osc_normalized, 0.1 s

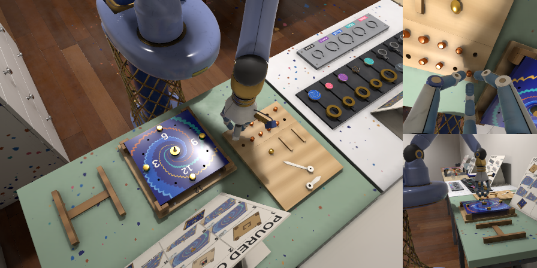R 445 23 50, 0 0 -100, -22 -98 0, 19, tips 0 -17 147, 15 9 146, -15 9 147. Base. Camera 721 -294 715, -41 29 -86, 55 83 1

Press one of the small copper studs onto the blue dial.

[0.000, 0.000, 0.000, 0.000, 0.000, 0.000, 0.73, 0.000, 0.000, 0.000, 0.000, 0.000, 0.000, 0.000, 0.000, 0.000, 0.000, 0.000, 0.000]
